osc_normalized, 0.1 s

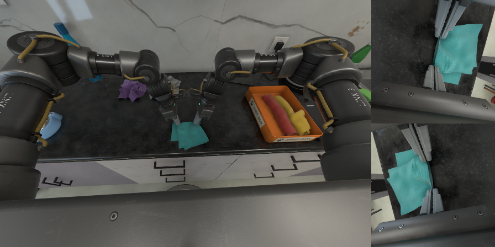R 465 -75 24, -15 29 -94, 99 2 -15, 3. L 466 15 24, -15 -29 -95, -99 3 15, 2. Base. Head -3 56. Camera 121 -4 521, 56 -3 -83, -5 -100 0

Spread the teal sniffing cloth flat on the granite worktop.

[0.002, 0.000, 0.003, -0.010, -0.012, 0.000, 0.83, 0.000, 0.000, 0.000, 0.009, 0.001, 0.000, 0.79, 0.000, 0.000, 0.000, 0.000, 0.000]
